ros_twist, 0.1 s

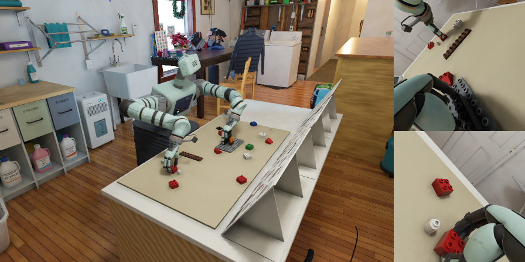R 506 -550 828, 0 0 -100, -3 -100 0, 25, tips 13 19 104, 21 57 105, 7 57 105. L 588 -171 832, 0 0 -100, 4 100 0, 38, tips 12 -7 104, 13 -76 107, 5 -38 53. Base. Camera 1157 -1291 1459, -51 75 -41, 83 56 -2

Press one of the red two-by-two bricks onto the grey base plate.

right_twist: {linear: {x: 0.000, y: 0.000, z: 0.000}, angular: {x: 0.00, y: 0.00, z: 0.00}}
right_gripper: {position: 0.010}
right_thumb: {thumb_x: 0.000, thumb_y: 0.000, thumb_z: 0.000}
right_index: {index_x: 0.000, index_y: 0.000, index_z: 0.000}
right_middle: {middle_x: 0.000, middle_y: 0.000, middle_z: 0.000}
left_twist: {linear: {x: 0.000, y: 0.000, z: 0.000}, angular: {x: 0.00, y: 0.00, z: 0.00}}
left_gripper: {position: 0.023}
left_thumb: {thumb_x: 0.000, thumb_y: 0.000, thumb_z: 0.000}
left_index: {index_x: 0.000, index_y: 0.000, index_z: 0.000}
left_middle: {middle_x: 0.000, middle_y: 0.000, middle_z: 0.000}
cmd_vel: {linear: {x: 0.000, y: 0.000}, angular: {z: 0.00}}
